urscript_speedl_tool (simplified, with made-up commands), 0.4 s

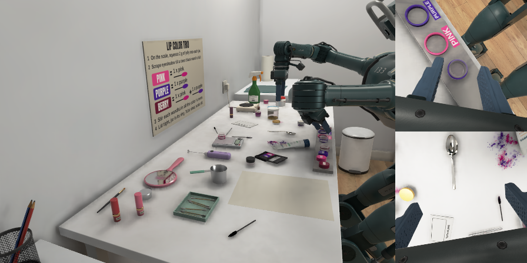R 367 268 1236, 0 100 0, -41 0 -91, 110. L 503 382 1079, 59 77 23, 36 1 -93, 46. Base. Camera 458, -2 32 95, 100 5 0

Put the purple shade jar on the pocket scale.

right: speedl(in_tool([0.000, 0.000, 0.000, 0.00, 0.00, 0.00]), a=5)
right: rq_move(0)
left: speedl(in_tool([-0.020, -0.001, 0.074, -0.01, 0.03, 0.00]), a=5)
left: rq_move(155)
set_base([0.000, 0.000, 0.000])
